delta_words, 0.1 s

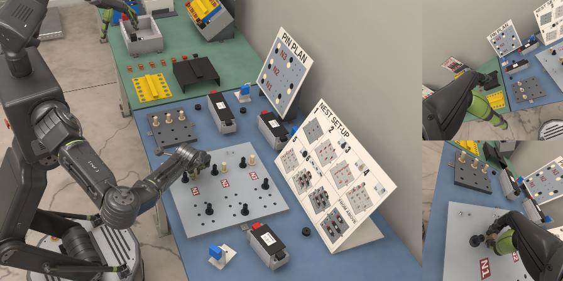R -62 1149 1046, 0 100 0, 28 0 96, 8, tips 15 35 124, 24 56 125, 6 59 125, -10 42 60, -22 41 54. L -307 739 1318, 0 100 0, -85 0 -53, 96, tips 15 12 123, 21 -106 124, 4 -106 125, -13 -107 122, -28 -104 102. Base. Camera 1174, 0 69 73, 100 0 0

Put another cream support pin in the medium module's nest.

R right 0 close 8t500505499i499498499m500497499r500500499l500500500 L right 0
